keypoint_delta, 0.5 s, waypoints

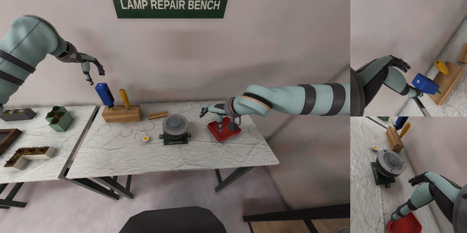R 149 383 313, 0 100 0, -61 0 79, 81, tips 13 -10 103, 18 89 104, 3 90 105. L -327 271 461, 0 100 0, -17 0 -99, 62, tips 13 -2 105, 18 -77 106, 4 -77 105. Base. Head -4 40. Camera 536, 1 74 67, 100 -1 0

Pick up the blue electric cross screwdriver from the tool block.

R500500500 L497544503517500494482499506t500500500i500500500m500500500 B500500500 E500500
